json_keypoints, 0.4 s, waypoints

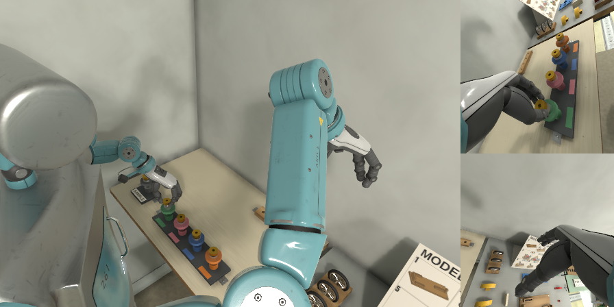R 553 -30 1295, 0 0 -100, 100 0 0, 96, tips 15 -12 123, 21 106 124, 4 106 125. L 245 392 898, -1 0 -100, -96 29 1, 20, tips 15 -28 124, 23 -62 125, 6 -64 126. Base. Camera 261 -415 1670, 19 79 -59, 98 -22 3
{"right": {"points": [552.8, -29.7, 1415.0, 494.5, -29.7, 1295.1, 610.5, -29.8, 1294.8], "thumb": [15.0, -12.0, 123.1], "index": [21.2, 105.6, 124.3], "middle": [4.0, 106.3, 125.3]}, "left": {"points": [245.9, 392.2, 1017.7, 225.4, 397.9, 897.9, 263.6, 386.4, 897.5], "thumb": [15.5, -27.9, 124.5], "index": [23.5, -61.7, 125.3], "middle": [6.1, -63.8, 125.7]}, "base": [0.0, 0.0, 0.000]}

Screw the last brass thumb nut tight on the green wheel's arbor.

{"right": {"points": [552.6, -29.7, 1415.0, 494.5, -29.7, 1295.1, 610.5, -29.8, 1295.0]}, "left": {"points": [246.4, 392.3, 1011.2, 232.9, 396.0, 891.4, 257.0, 388.6, 891.1], "thumb": [15.5, -37.2, 122.4], "index": [22.9, -58.3, 124.3], "middle": [5.9, -57.7, 123.6]}, "base": [0.1, 0.0, 0.000]}
